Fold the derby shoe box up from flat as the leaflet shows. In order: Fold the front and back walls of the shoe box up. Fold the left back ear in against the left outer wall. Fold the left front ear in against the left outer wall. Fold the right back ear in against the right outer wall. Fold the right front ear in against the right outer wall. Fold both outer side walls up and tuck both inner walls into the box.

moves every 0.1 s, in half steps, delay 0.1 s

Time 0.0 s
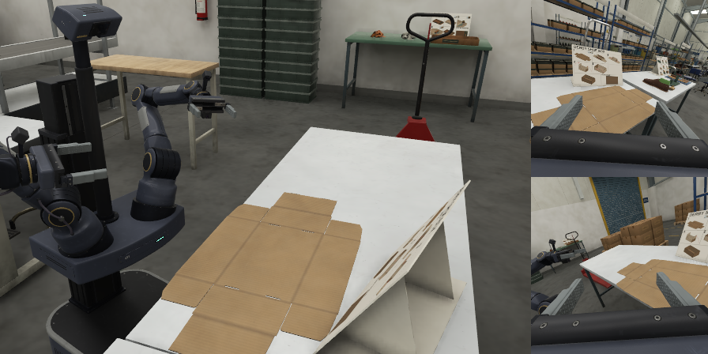C524 R406596497583507556554520418110e309590525 L464600603541507409410488458110e382614705

hold
R500496500 L500496500
R500486500e500488500 L500488500e500488500
R500474500e500474500 L500474500e500474500
R500462502e500462500 L500462502e500462500
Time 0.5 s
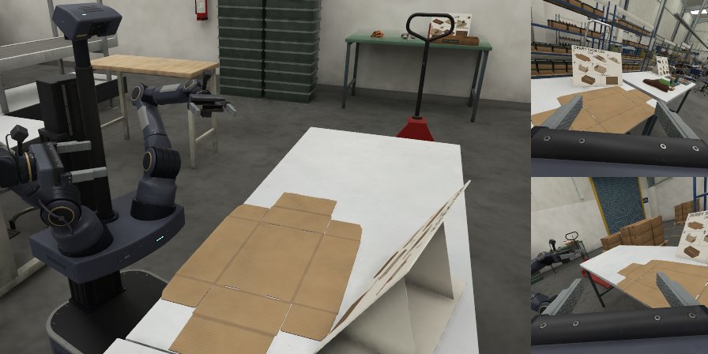C524 R406593497583507556554520418110e309588525 L464598602541507409410488458110e382612705

R500454502e500456500 L500452502e498456498
R500446500e502454500 L500446500e498452498
R500446500e502454500 L500446500e500450498
R502454502e500456500 L500454500e500456500
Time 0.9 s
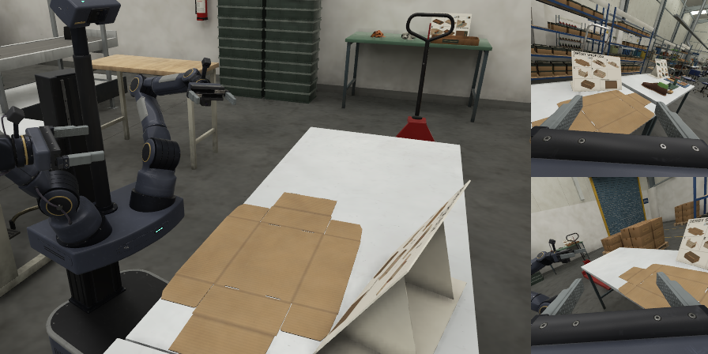C524 R406583497583507556554520418110e309578525 L464587602541507409410487458110e382602705

R502454502e500456500 L502456502e500456500
R500458500e500458500 L500460500e500458500
R500458500e500458500 L500458500e500458500
R500456500e500456500 L500456500e500458500
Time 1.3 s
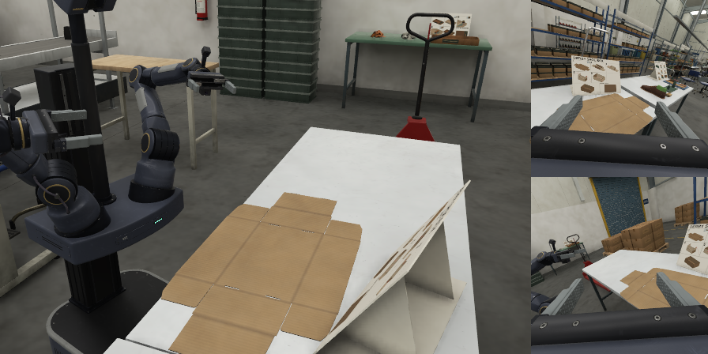C524 R406574497583507556554520418110e309569525 L464578602541507409410488458110e382593705

R500456500e500456500 L502456502e500456500
R500456500e500456500 L500458502e500456500
R500456502e500456500 L500456500e500458500
R500458502e500456500 L500456500e502458502
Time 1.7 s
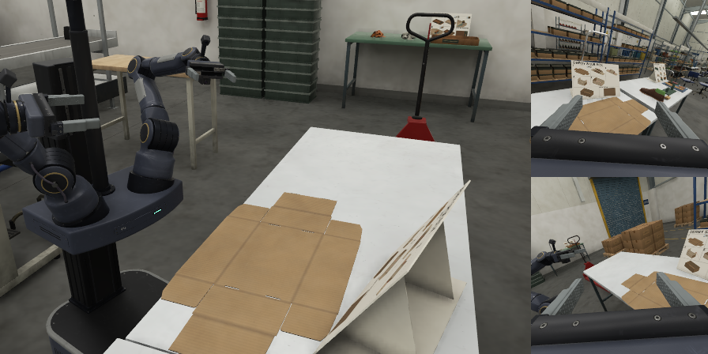C524 R406565497583507556554520418110e309560525 L464569603541507409410488458110e382584705

R500458500e500458500 L500458500e502458500
R500456500e500458498 L500456500e500456500
R500458500e500458500 L500458500e500456500
R502466500e498458498 L500466502e502462504
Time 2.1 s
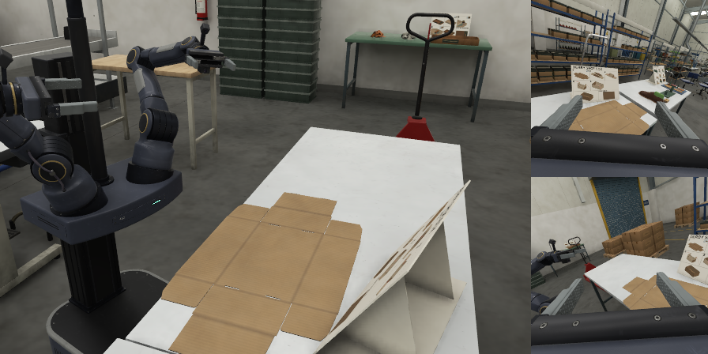C524 R406556497583507556554520418110e309551525 L464560602541507409410488458110e382575705

R502478500e498468498 L500480502e502472504
hold
L500498500
hold
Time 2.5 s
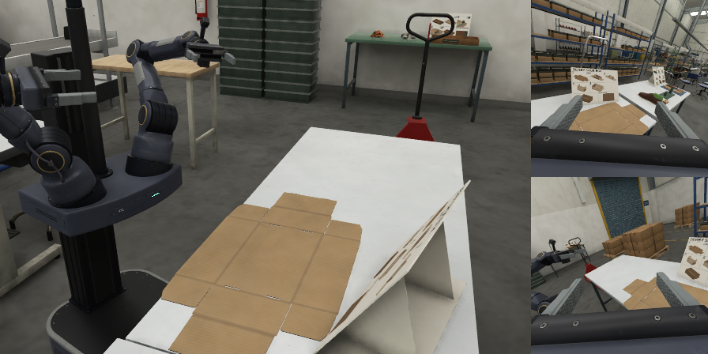C524 R406554497583507556554520418110e309547525 L464558603541507409410488458110e382572705

hold
hold
B501500501
B509499505
B523498513
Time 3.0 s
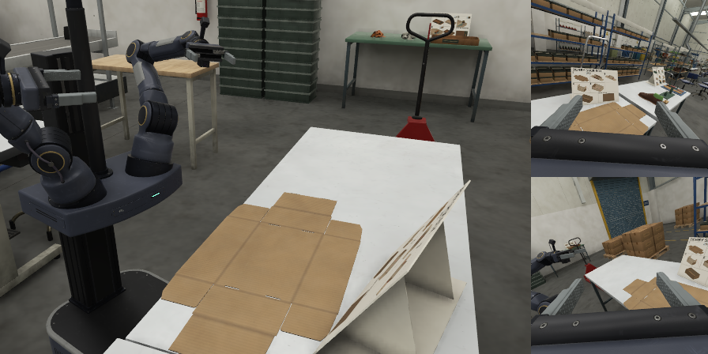C524 R407553497582507556554520418110e310547524 L464558603542507409410488458110e382572705

B538497523
B550496530
B559495535
B561495536
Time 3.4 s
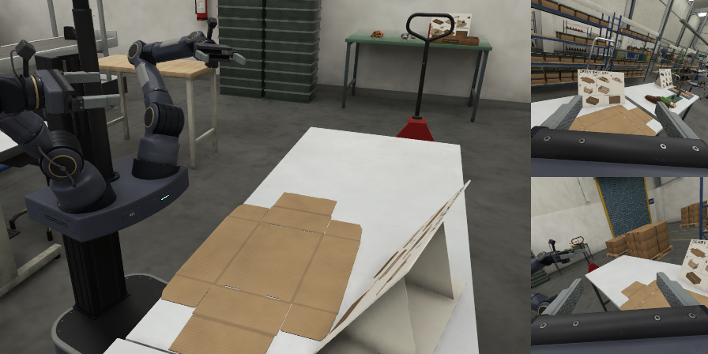C524 R427553489578507562559520422110e332547507 L477558599548507412413488452110e390571693

B559496536
B554497533
B545497527
B530497518
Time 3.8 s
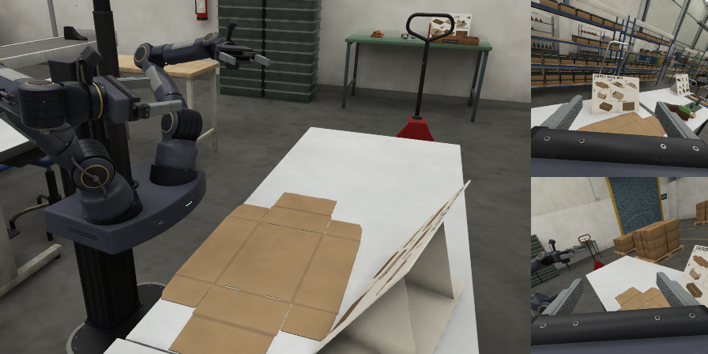C524 R457554480572507569567521428110e358547491 L496558594556507418418487443110e398572681

R491496505 B516498510
hold
hold
hold
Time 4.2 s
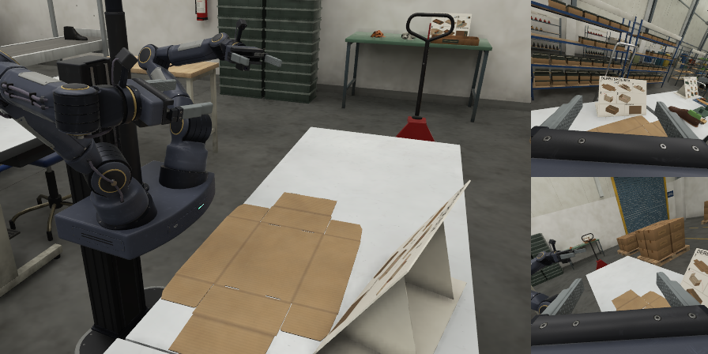C524 R464553479570507571569520430110e363548488 L500558594558507419420488442110e400572679

L504500498
hold
hold
hold
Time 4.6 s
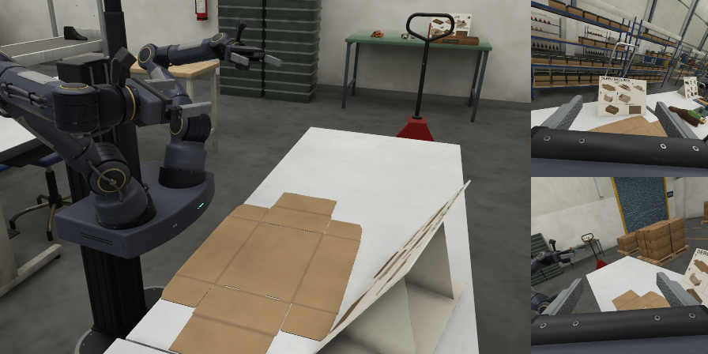C524 R464554479570507571569520430110e363547488 L501558594558507419420488442110e400571679

R499536524487496509490 L519530472514508500492
R499574546474492515480 L538560442526514497483
R502594559468490521500 L550576427534518498500
R500594558466490520470 L548574429534518498475
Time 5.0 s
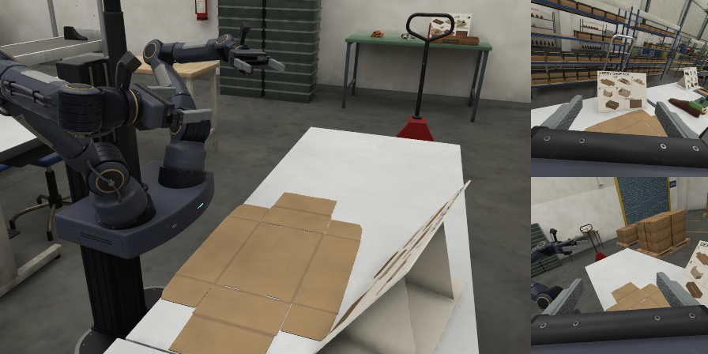C524 R464563485567520572570517430103e363546491 L505565586553516417416495446104e413562679

R498594556466490520500e491498511 L548574429535518496500
R496590554468490519488e493500507 L546574430535518496491
R496590554468490521500e499498508 L546576430535518496500
R496592554466490520490 L547576433534518498492
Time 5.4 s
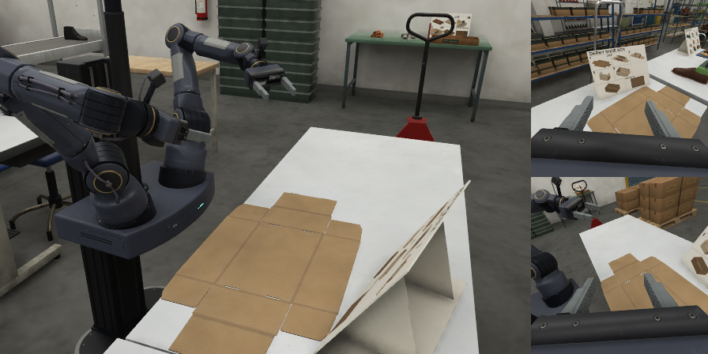C524 R463583497557545568573511432070e361546493 L515581571542536417410510458076e435548670

R496590554466490520500 L547574433534518498500
R496592554468490521491 L547574433535518496491
R494590552468490519500 L545572434535516496500
R494590552468490519490 L545572434534516498492
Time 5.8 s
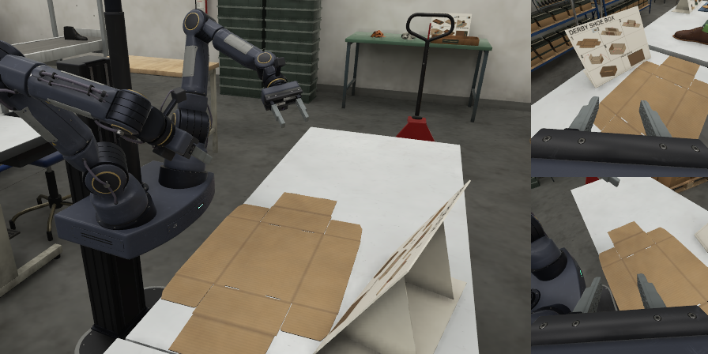C524 R463602508544568558576506436051e365543495 L525597557532555423405520474059e451535645

R494586552468490519500 L547572435532518497500
R494588552466490520490 L549574435533518495491
R494588552466490520500 L547572437533518495500
R494586552468490519490 L545570438535518496492e551522363
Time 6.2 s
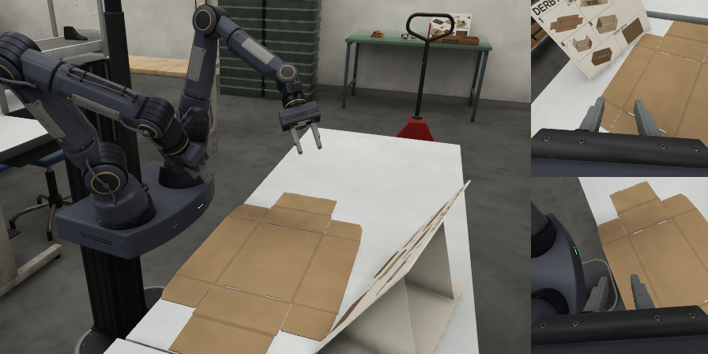C524 R462620518530585543580502440031e375538497 L535612543525572435404526492042e464533615

R494586554468490519500 L547570437535518496500e549536362
R494586552468490519490 L549570435535518496491
R492586551468490521500 L549572437535516496500
R494584552468490521490e627480574 L547570439532516497492
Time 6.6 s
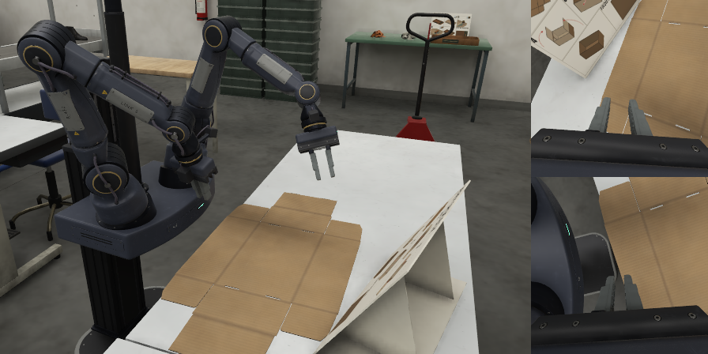C524 R461639529515596523584500446011e396533504 L545627530519586452405528512025e474543588

R494584552468490519500e632490599 L547568439532518497500
R495574546470492517500 L549566441533518495492
R495546530481494510500 L549566437533518495500
R497516512 L547564439533516495492
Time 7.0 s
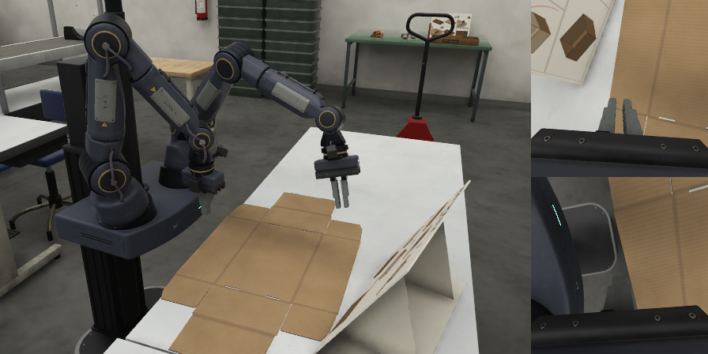C524 R461655538500600501588501452000e419532523 L556642517516595472408524531008e483562567

L538552450526514497500
L526536465517510496500
L523526472513508495500
L523524472512508497500
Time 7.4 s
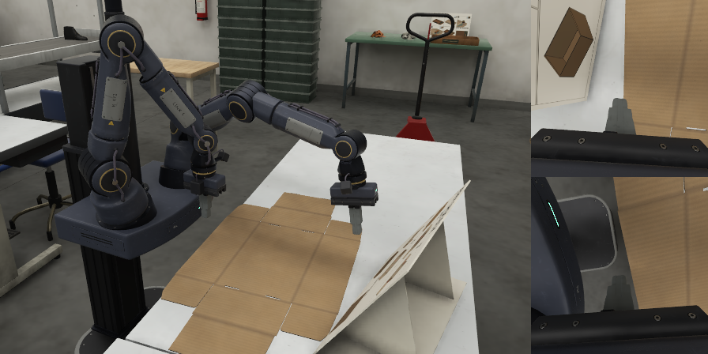C524 R460656539500600500588500452000e419532523 L563652507516598488412519543000e491583558

L516522480512508499500
L507514491
hold
R498500502
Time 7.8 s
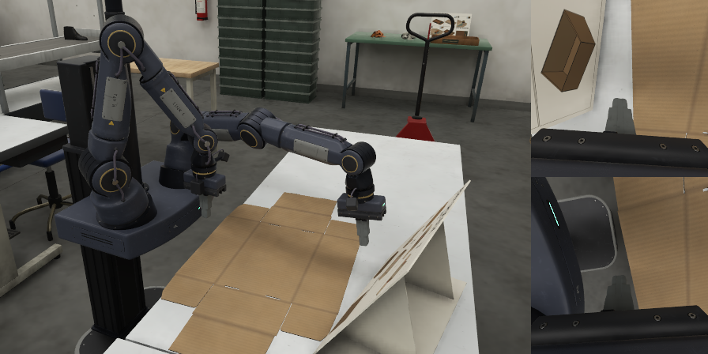C524 R461656539500600500588500452000e419532523 L566656504516599494414517548000e497596558

hold
hold
hold
R500498502
L498496504
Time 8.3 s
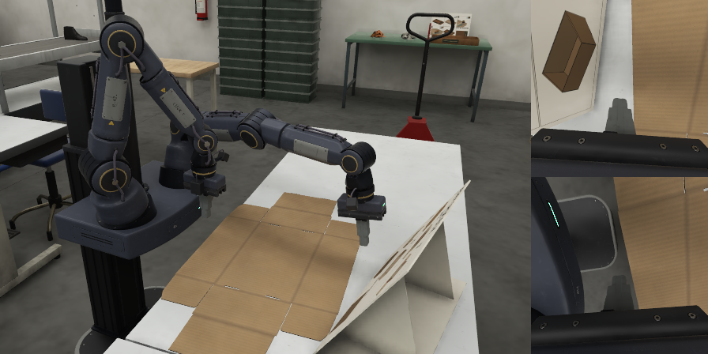C524 R461656539500600500588500452000e419532523 L566656504516599494414517548000e497596558

R498498502
R498498502
hold
R500500502 L496502502
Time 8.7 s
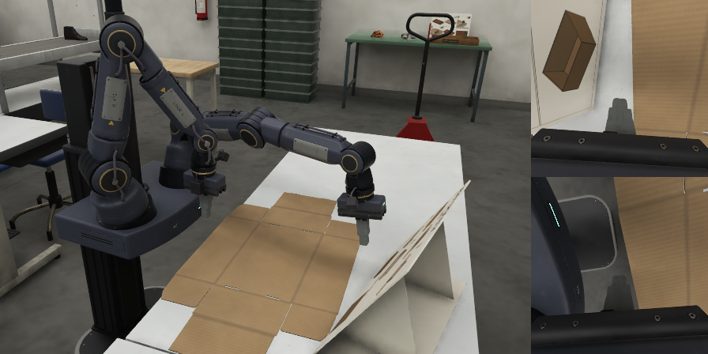C524 R461656539500600500588500452000e419532523 L566655504516599494414517548000e497596558

R498520498 L494520499
R499542492 L492540497
R499552490 L492552497500498500500
R499548490 L492550497
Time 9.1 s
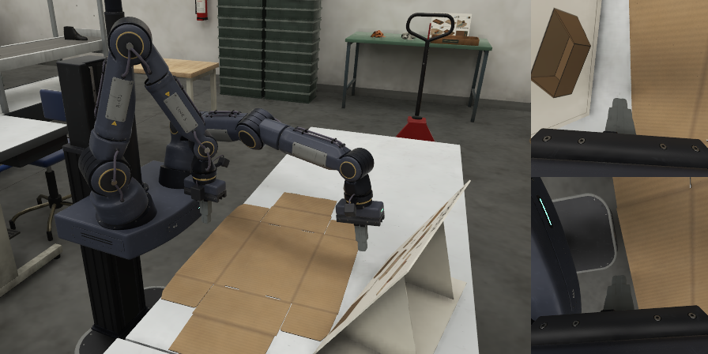C524 R461663538500600500588500453000e426535526 L565662503516599494413517547000e496597557

R499538494 L494538499
R498528498 L496526500
R498514502 L498514502
hold
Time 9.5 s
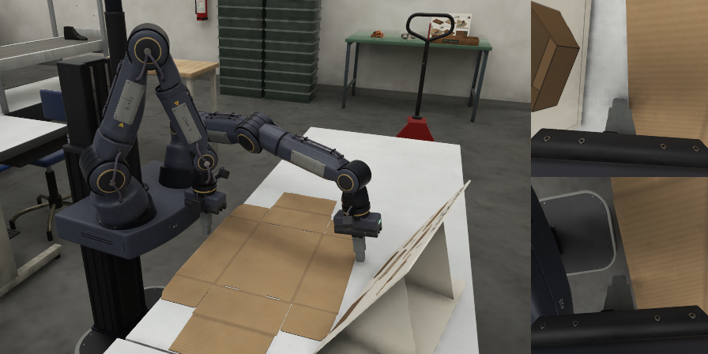C524 R460669537500600500588500453000e434537528 L565667503516598494413517547000e495598556

hold
R506496499 L494506503
R510494497 L487502507
R511494495 L483500508
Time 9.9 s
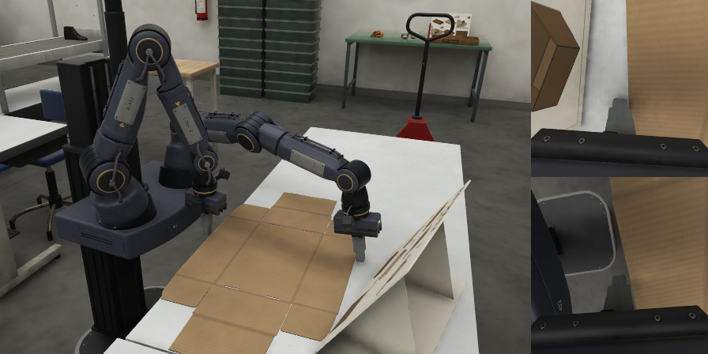C524 R462669536500600500588500452000e433538527 L564667503517598493413518547000e494597555

R508496497 L481500508500500502500
R506496499511500493500 L487498505489502507500
R506494501524500486500 L492496503478506514500
R506490501530500481500 L494492503470506519500
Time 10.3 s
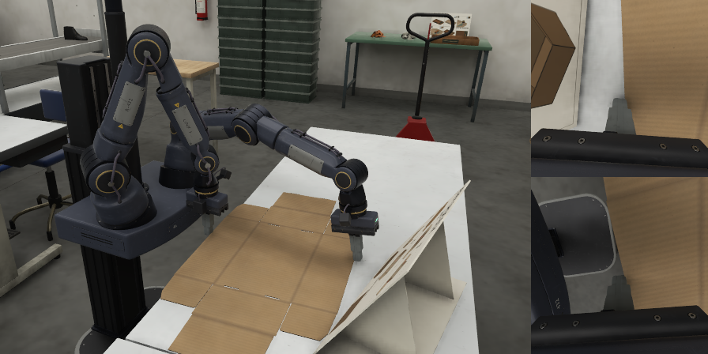C524 R462668536503600508588502453000e433537520 L563667504513598486413518546000e494591557

R506486501532500479500 L494488501468508521500
R508482501535502478500 L492484503468508521500
R508482499532502479500 L492482503468508519500
R510480499530502481500 L490480503470506519500
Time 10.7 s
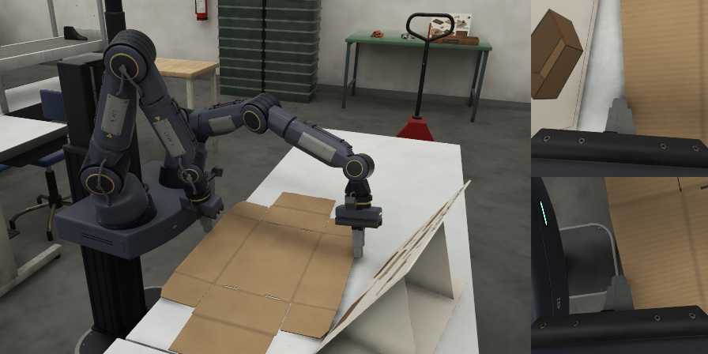C524 R462666536515594531588502453000e426540497 L563665503500593464413518546000e500586566

R512478499530502481500 L490478503470506519500
R510480497524502482500 L488482503476506516500
L490488503487506509500
R508494499
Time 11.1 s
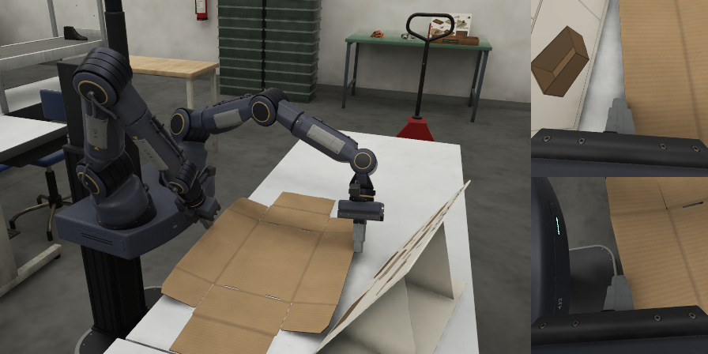C524 R463663536523586545588501453000e419546481 L562661503491586450413518546000e505584572

R508496499
hold
R506498499500502496500
R506498499
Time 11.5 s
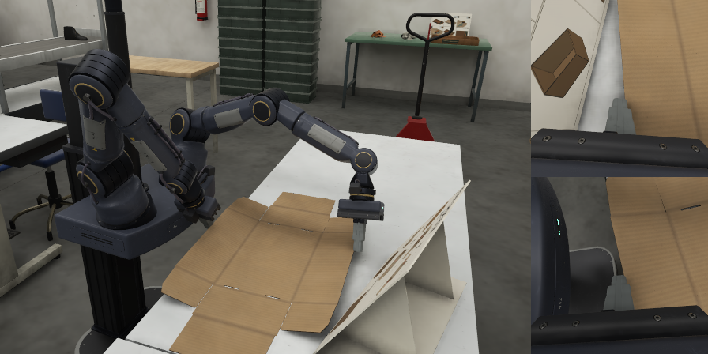C524 R463662536523586545588501453000e418546480 L562661504491586449413518546000e505584573

hold
hold
R515486514511502493500 L492486519489504509500
R525474531519502488500 L490474537480506514500e518482540
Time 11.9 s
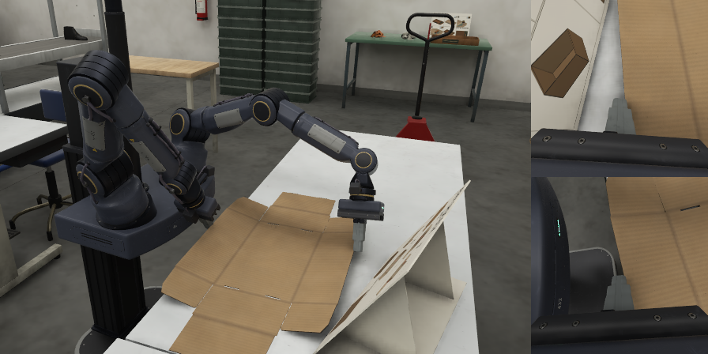C524 R463662537524584548588501453000e418548478 L562660504489584447413518546000e506584574

R529474547517502488500 L496474558483504512500
R530482560509502491500 L499484568491504507500
R529488571505502494500 L504490577495504506500
R529488571502502496500 L504492579497504506500
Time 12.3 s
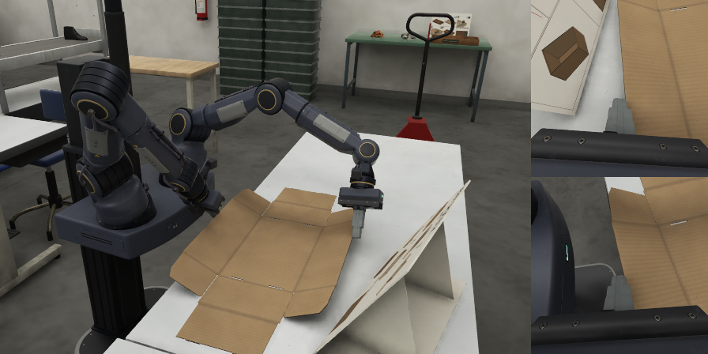C524 R468658549528579555588501453000e423551476 L563656517485579440413518546000e508578584

R529488571502502496500 L504494579499504506500
R529488571502504496500 L504492579499504506500
R529490571502504496500 L504492579499502506500
R527490567502502496500 L498488576501502506500
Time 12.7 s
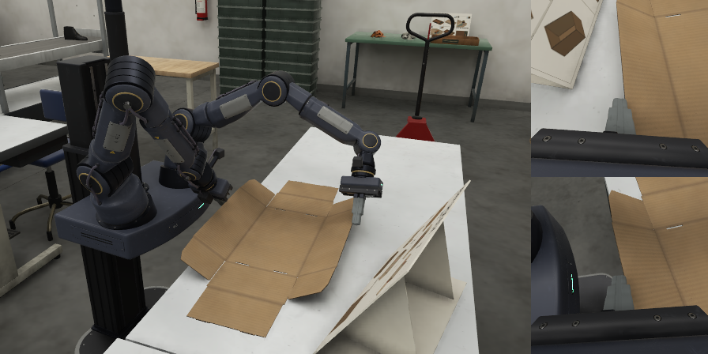C524 R472656563529578556588501453000e435549486 L566655532482577439413516546000e510575593

R524490553 L485478565503498510500
R518492534 L472468551504494515500
R514494518 L455462541506490517500
L440462534506490519500
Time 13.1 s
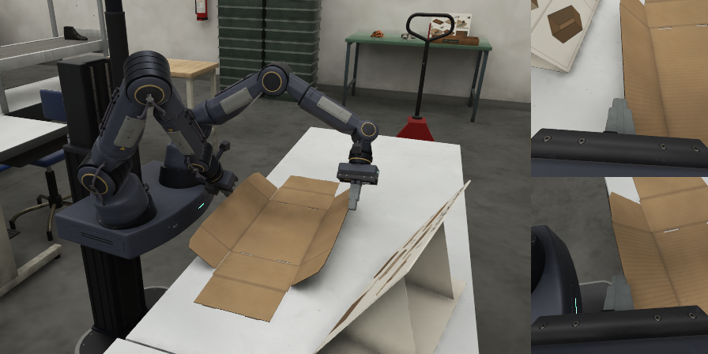C524 R475655572530577557588500453000e439548493 L562648542479577439410509542000e508567599

L430472531506490515500
L426486530505490511500
R504500498 L427502528503492506500e460454516
L431514527
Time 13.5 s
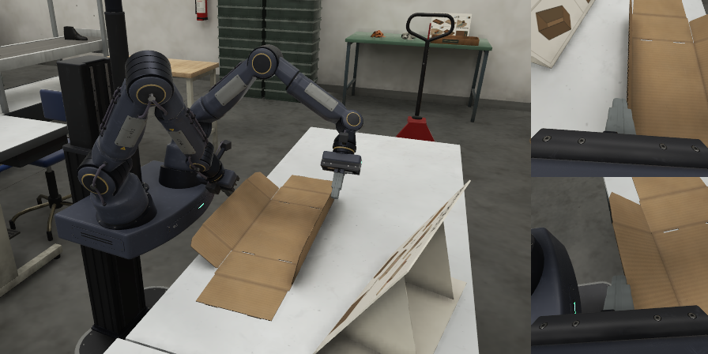C524 R476655572530577556588500453000e440549493 L548644548478576439406501535000e499556604

R502496498 L435528525
R504492496500500500500 L435544523
R513480493500496500500 L443558522
R521468492500494500500 L452548517
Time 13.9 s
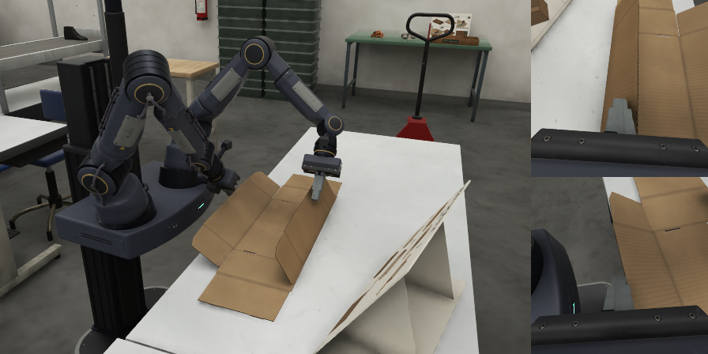C524 R477653571529577557589500454000e438547493 L536652553478576439406500534000e496552607

R534458488500490500500 L466532512
R546454483500488498500 L481516506
R559458476500488498500
R563472475500488498500 L492508503
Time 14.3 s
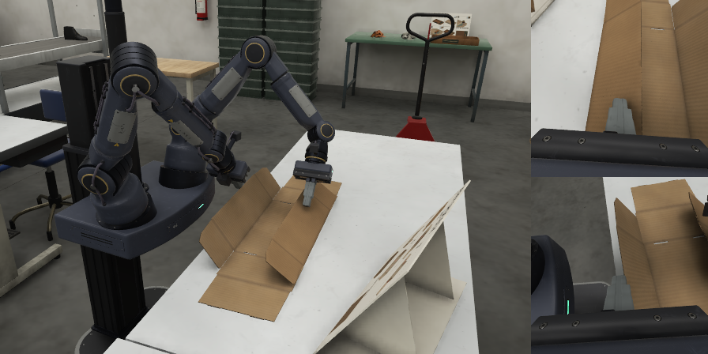C524 R486644568525577559592501461000e432544493 L533655554479576439406501534000e496552608

R565494475
R565514475500496500500
R563528477
R561534476
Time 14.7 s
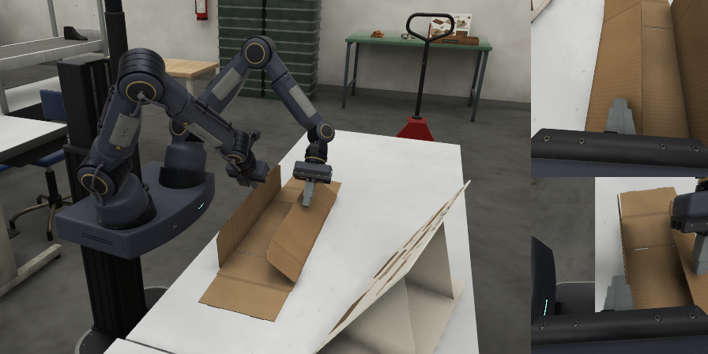C524 R499645563522576561594501465000e439549492 L533655554478576439406501534000e496552608

R557544478
R551556479
R546552483
R538554486
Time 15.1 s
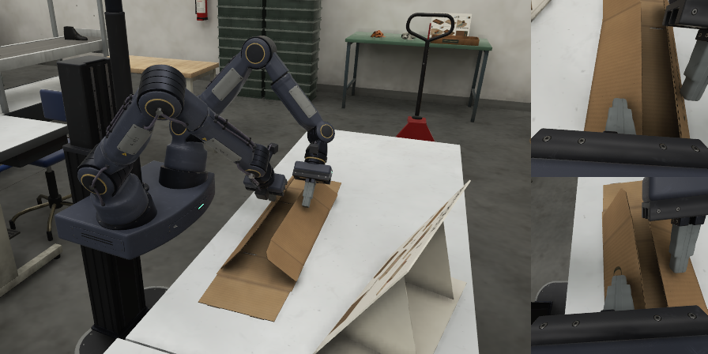C524 R511654558522576561594501465000e449557490 L532656554478576439406501534000e496552608

R519538492 L496504502
R509524495
hold
hold
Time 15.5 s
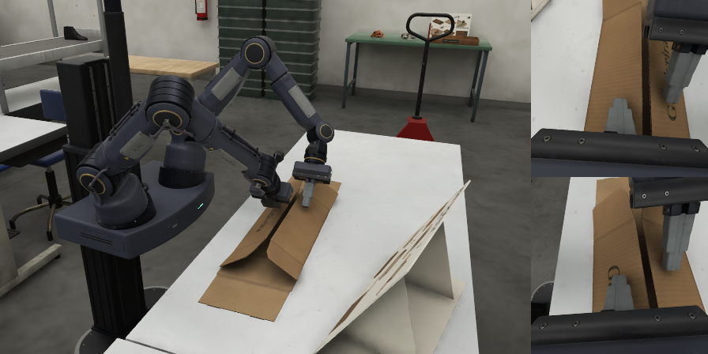C524 R512657558522576562594501466000e451560489 L532656554478576439406501534000e496552608

hold
R502514498496502500500
hold
R502512498
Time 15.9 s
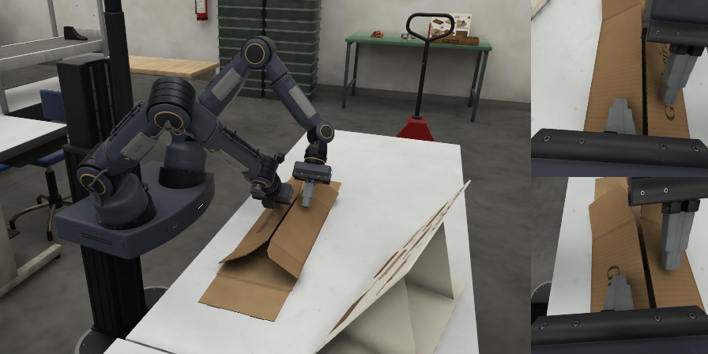C524 R513658558522576561594500466000e452561489 L532656554478576439406501535000e496552608

hold
hold
hold
hold
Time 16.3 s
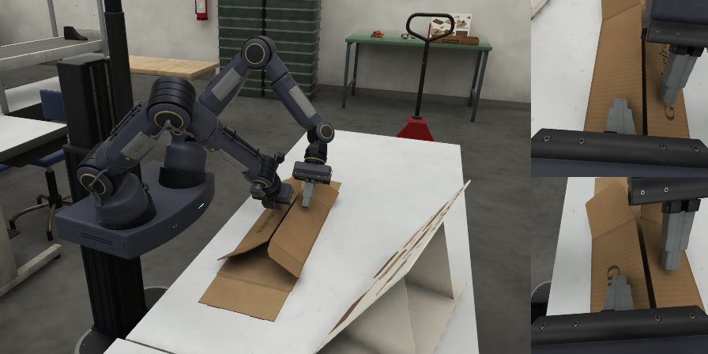C524 R513658558522576561594500465000e452561489 L532656554478576439406501535000e496552608

hold
hold
hold
hold
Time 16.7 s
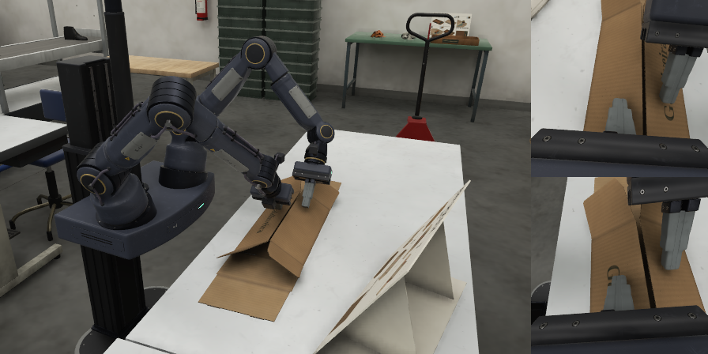C524 R513658558522576561594500465000e452561489 L532656554478576439406500535000e496552608

hold
hold
hold
hold
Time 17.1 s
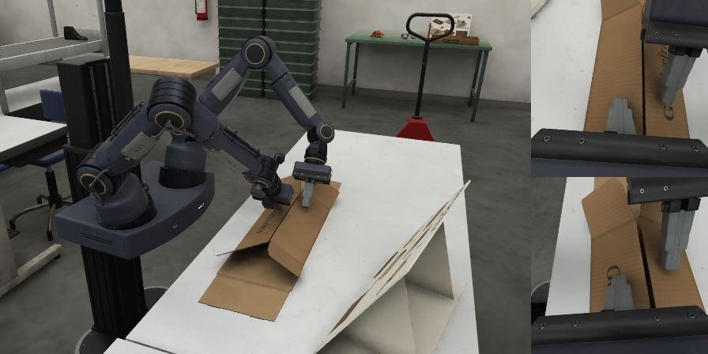C524 R513658557522576561594500465000e452561489 L532656554478576439406500535000e496552608

hold
hold
hold
hold
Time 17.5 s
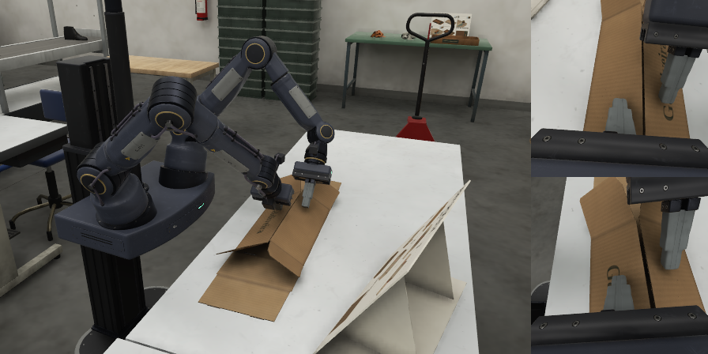C524 R513658557522576561594500465000e452561489 L532656554478576439406500535000e496552608

hold
hold
hold
hold
